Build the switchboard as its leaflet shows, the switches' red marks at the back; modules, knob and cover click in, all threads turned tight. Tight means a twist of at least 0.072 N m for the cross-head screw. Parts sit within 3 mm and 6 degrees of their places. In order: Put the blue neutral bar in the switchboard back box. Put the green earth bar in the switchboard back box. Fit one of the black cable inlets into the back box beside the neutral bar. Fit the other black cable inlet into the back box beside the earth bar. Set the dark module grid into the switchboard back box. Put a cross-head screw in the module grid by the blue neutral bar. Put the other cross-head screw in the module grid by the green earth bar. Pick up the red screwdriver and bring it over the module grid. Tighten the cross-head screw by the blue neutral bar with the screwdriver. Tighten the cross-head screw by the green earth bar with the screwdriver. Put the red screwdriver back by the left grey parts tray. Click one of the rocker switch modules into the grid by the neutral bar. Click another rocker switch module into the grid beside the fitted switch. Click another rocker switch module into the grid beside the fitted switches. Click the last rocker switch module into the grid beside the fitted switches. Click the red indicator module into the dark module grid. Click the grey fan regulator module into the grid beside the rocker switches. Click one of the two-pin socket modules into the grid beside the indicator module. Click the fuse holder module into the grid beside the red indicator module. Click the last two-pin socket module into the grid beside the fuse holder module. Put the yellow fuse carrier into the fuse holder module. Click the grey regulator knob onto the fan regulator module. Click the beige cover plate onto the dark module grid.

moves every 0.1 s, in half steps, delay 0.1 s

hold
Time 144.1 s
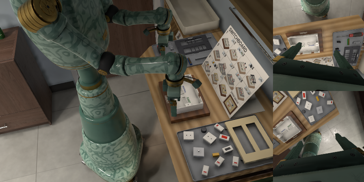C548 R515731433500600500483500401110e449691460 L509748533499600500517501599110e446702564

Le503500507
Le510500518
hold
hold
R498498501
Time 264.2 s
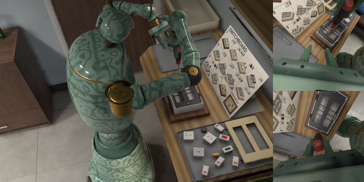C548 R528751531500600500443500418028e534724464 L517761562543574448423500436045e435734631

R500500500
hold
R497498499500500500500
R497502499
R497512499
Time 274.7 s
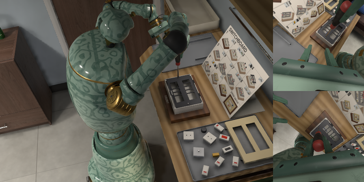C548 R526753531500600501584501446028e516673463 L517761562543574448423500436045e435734631

R502506499501614497500
R502506499501616497500
R502506499499616498500
R502504499499614498500
R502506499499614498500
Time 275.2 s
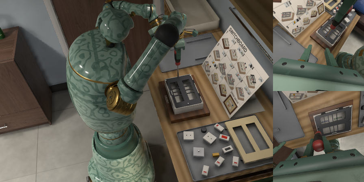C548 R526753531500600501496501400028e511669466 L517761562543574448423500436045e435734631

R501506497499606498500
R501506497499568498500
hold
hold
hold
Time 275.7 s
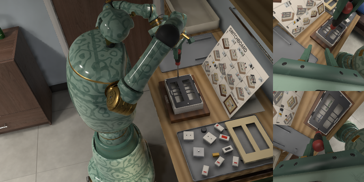C548 R526753531499600501448501415028e511669465 L517761562543574448423500436045e435734631

R501496497e507504497
R501486497497494497500e516510491
R499486498497454499500e546536476
R497494499499412498500e573570468
R500498500500392500500
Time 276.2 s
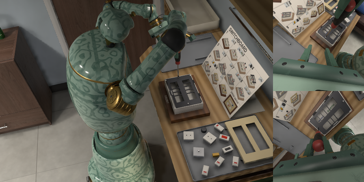C548 R526751531501600500478500402028e521677461 L517761562543574448423500436045e435734631

R502500499500388500500
R498500501499388498500
R498500501499388498500
R498500501497388499500
R500500500498388501500
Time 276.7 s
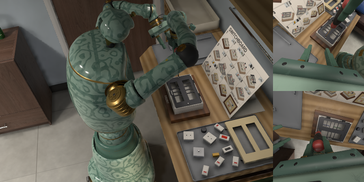C548 R527751531501600501573500432028e530691458 L517761562543574448423500436045e435734631

R498500501500388500500
R497500499499388498500
R497500499499388498500e515554504
R498498501499388498500
R500500500499388498500
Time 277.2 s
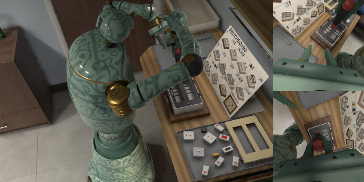C548 R527751531500600502596499530028e534705458 L517761562543574448423500436045e435734631

R499500498499388498500
R497500499497388499500
R498498501499388498500
R498498501500388500500
R499500498500388500500
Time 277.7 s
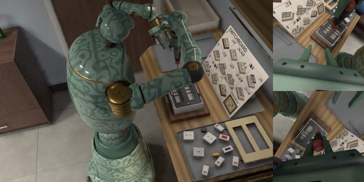C548 R527751531499600502522499597028e535716461 L517761562543574448423500436045e435734631

R499500498499388498500e499520507
R500498500499386498500e499502503
R500498500499388498500e499496503
R499500498499394498500e500498500
R499500498500422500500e500498500
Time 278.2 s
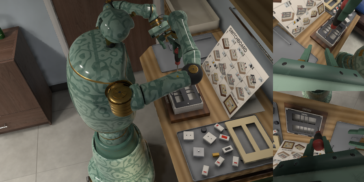C548 R527751531499600500428499569028e535718462 L517761562543574448423500436045e435734631

R499498498500456500500e500494500
R500498500500482500500
R498498501500494500500
hold
hold
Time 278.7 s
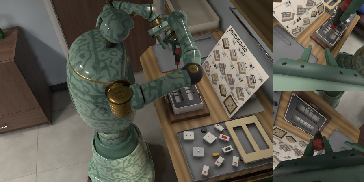C548 R527751531499600500415499553028e535718462 L517761562543574448423500436045e435734631

R499500498
R499510498
R500518500500504500500
R500522500500522500500
R500520500500542500500
R502518499501552502500
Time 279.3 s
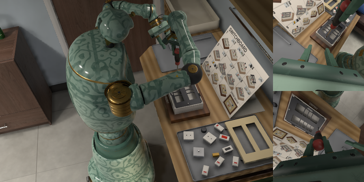C548 R527751530500600501421500562028e535717461 L517761562543574448423500436045e435734631

R503516501501554502500
R500516500501554502500
R500514500500556500500
R500514500500556500500
R501514502500554500500
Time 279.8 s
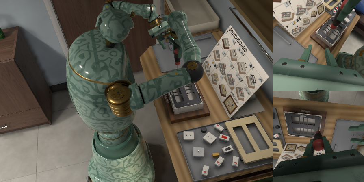C548 R527751530499600501460499592028e535710460 L517761562543574448423500436045e435734631

R500514500500554500500
R502514499501556502500
R502514499501556502500
R500516500500554500500
R500514500500554500500
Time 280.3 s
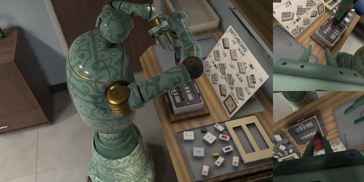C548 R527751530499600502509498600028e534704458 L517761562543574448423500436045e435734631

R500514500498556501500
R501516502498556501500
R500516500500554500500
R500516500500554500500
R502516499501554502500
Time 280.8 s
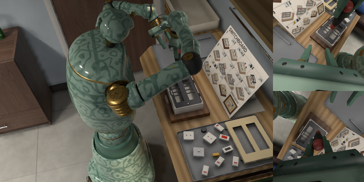C548 R527751531500600502556498583028e532698458 L517761562543574448423500436045e435734631

R500514500498554501500
R500516500498554501500
R500516500500554500500
R500514500500556500500
R500514500501556502500
